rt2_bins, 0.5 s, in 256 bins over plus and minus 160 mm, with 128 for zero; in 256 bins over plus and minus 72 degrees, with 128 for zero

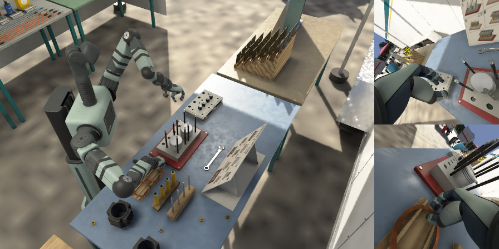R 363 -77 21, -1 -1 -100, 46 89 -1, 17, tips 13 24 104, 20 54 105, 5 55 105, -8 34 56. L 458 219 282, 4 -2 -100, -86 -52 -3, 23, tips 12 -22 104, 20 -57 105, 5 -57 106, -8 -34 55. Base. Camera 619 -1018 1428, -6 67 -74, 100 8 -1

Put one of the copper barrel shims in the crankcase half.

0 128 127 125 128 128 128 224 128 131 128 129 124 128 128 125 128 128 128 128 128 128 128 128 128 128 183 128 128 128 128 128 128 128 128 128 128 128 128 128 128 128
